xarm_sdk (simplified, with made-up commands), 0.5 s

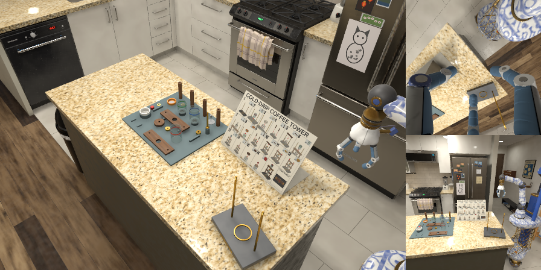R 424 -53 352, 0 1 -100, -21 98 1, 71, tips 0 -43 146, 38 22 146, -38 22 146. Base. Camera 336 862 1163, 47 -56 -68, -77 -64 0
arm.set_servo_cartesian([424.4, -52.9, 351.9, 179.2, 0.0, -168.0])
arm.set_gripper_position(424)
arm.move_thumb(0.0, -43.4, 146.4)
arm.move_index(37.6, 21.8, 146.2)
arm.move_middle(-37.6, 21.7, 146.2)
base.move(0.0, 0.0, 0.0)

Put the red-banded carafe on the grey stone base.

arm.set_servo_cartesian([425.2, -53.1, 351.6, 179.2, 0.0, -168.0])
arm.set_gripper_position(425)
arm.move_thumb(0.0, -43.5, 146.3)
arm.move_index(37.9, 21.9, 146.2)
arm.move_middle(-38.0, 21.8, 146.2)
base.move(-2.3, 119.7, -9.2)
